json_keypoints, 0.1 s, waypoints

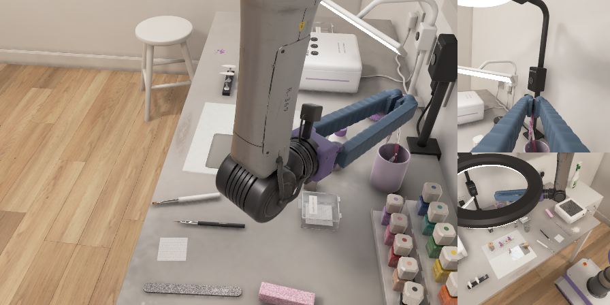R 829 487 207, 62 77 -16, 77 -63 -1, 2. Camera 593 -275 720, -10 75 -66, 99 12 0
{"arm": {"points": [754.4, 395.6, 226.2, 820.9, 494.3, 207.4, 837.7, 480.5, 207.2]}}

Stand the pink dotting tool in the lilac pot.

{"arm": {"points": [749.8, 391.9, 176.6, 816.2, 490.4, 156.2, 833.6, 476.0, 156.0]}}
